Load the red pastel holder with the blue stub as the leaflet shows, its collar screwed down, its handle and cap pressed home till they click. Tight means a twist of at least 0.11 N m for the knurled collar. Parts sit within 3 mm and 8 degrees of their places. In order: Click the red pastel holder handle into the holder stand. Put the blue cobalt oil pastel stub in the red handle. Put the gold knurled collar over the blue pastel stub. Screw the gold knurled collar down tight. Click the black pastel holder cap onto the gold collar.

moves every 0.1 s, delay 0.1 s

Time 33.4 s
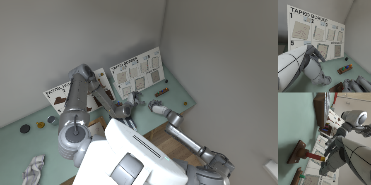C561 R528758373494543590400493497010t517532622i519569624m507548570r489546562e607724260 L503758380572564527534500406036t512487634i516415636m507453580r489457572e421669368

R507470497499503505500m500500505 L524501525500509501500t501493500i500507499
R513467499498505509500m500501504r500500503 L524501526500510500500t501492500i499506499
R523471503497508512500m500500502 L524502525500510500500t500499500i500506499
R531477506496509514500 L524503524500509500500t501488497i502517496m500500498r500499498
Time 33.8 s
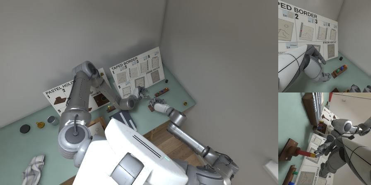C561 R531747372495544590401486501016t516528622i517574624m507547579r489543570e611721259 L514759392575564517521500402020t514476634i517426635m507453580r489457572e427665370

R538485508496510516500 L524504522500509500500t500499500i500501500m500499500r500499500
R542492509496511516500 L523505520500509501500t500497500m500500501r500500501
R543497510496511516500 L522506515500508501500t500493499i500502500m500500499r500500499
R544499511496510515500 L520507512500506500500t500501501i499496501m500501500r500501500
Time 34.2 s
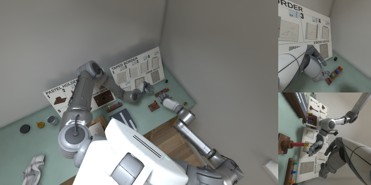C561 R546740375497549587407466516016t516528622i517574624m507547580r489544571e613720253 L525761401576564506508500400012t515471634i517432635m507453580r489456571e432666371

R546502512496510515500 L517508507500505500500t500501501
R546503512496510515500 L514508505500504500500i499494501m500500501r500500501
R543503511496510514500 L512507502500503500500
R538502510496509512500 L509506501
